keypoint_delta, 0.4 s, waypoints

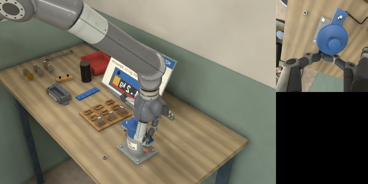R 36 717 791, 0 100 0, 48 0 88, 6, tips 0 -15 159, 30 124 158, 0 13 161, -30 125 157. Base. Camera 818, 0 56 83, 100 0 0

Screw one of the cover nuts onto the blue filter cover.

R499501499493500517508500482t500503498i500491507m500493497r500489509 B500500500
